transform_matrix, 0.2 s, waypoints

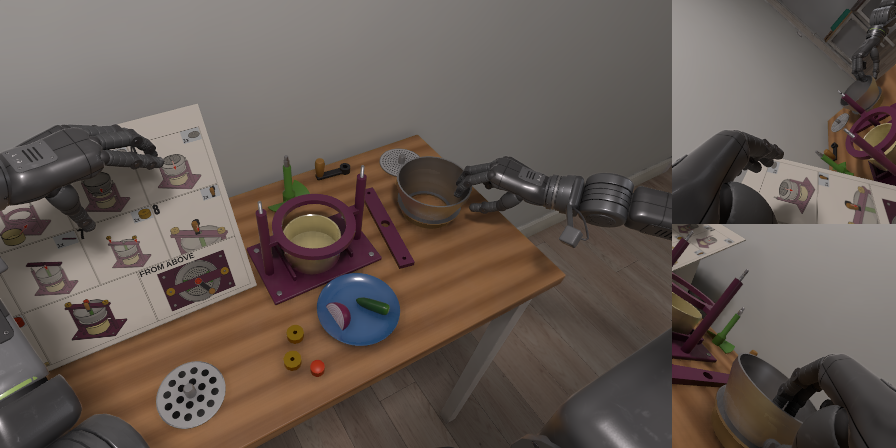R 471 -223 70, 53 32 -79, 67 40 62, 26, tips 15 26 124, 23 68 125, 6 68 126, -10 40 66, -21 39 60. L 563 333 259, 32 -38 -87, -18 87 -45, 96, tips 15 12 123, 21 -106 124, 4 -106 125, -13 -107 122, -28 -104 102. Base. Camera 73 301 666, 57 -34 -75, -48 -87 2
right matrix: -0.512 0.675 0.532 0.471 0.859 0.404 0.315 -0.223 -0.002 0.618 -0.786 0.070; gripper: 0.026; thumb: 0.015 0.026 0.124; index: 0.023 0.068 0.125; middle: 0.006 0.068 0.126; ring: -0.010 0.040 0.066; little: -0.021 0.039 0.060
left matrix: -0.932 -0.177 0.317 0.563 -0.297 0.874 -0.384 0.333 -0.209 -0.452 -0.867 0.259; gripper: 0.096; thumb: 0.015 0.012 0.123; index: 0.021 -0.106 0.124; middle: 0.004 -0.106 0.125; ring: -0.013 -0.107 0.122; little: -0.028 -0.104 0.102
base: 0.000 0.000 0.000

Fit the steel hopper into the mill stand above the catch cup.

right matrix: -0.512 0.675 0.532 0.477 0.859 0.404 0.314 -0.220 -0.003 0.618 -0.786 0.061; gripper: 0.017; thumb: 0.015 0.030 0.124; index: 0.023 0.063 0.125; middle: 0.006 0.062 0.126; ring: -0.009 0.040 0.066
left matrix: -0.932 -0.177 0.317 0.563 -0.296 0.874 -0.384 0.333 -0.209 -0.452 -0.867 0.260
